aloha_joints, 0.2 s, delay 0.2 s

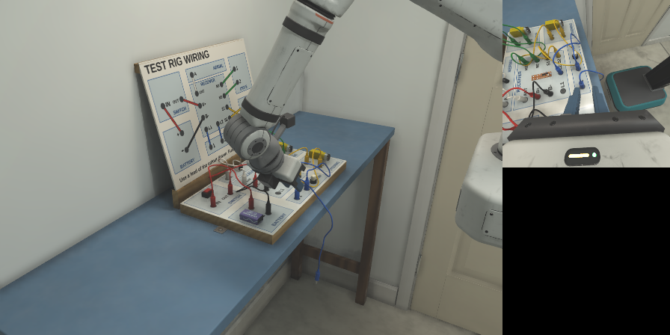R joints -31 56 97 -36 64 157, 507 134 903, -12 -69 -72, -99 16 1, 22. Torso joints 613. Base. Camera 138 908 1346, 48 -77 -43, -85 -53 0
[-0.546, 0.973, 1.699, -0.625, 1.122, 2.737, 0.20, 0.613, 0.000, 0.000, 0.000]

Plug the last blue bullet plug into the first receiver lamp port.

[-0.530, 0.860, 1.862, -0.571, 1.015, 2.609, 0.20, 0.613, 0.000, 0.000, 0.000]
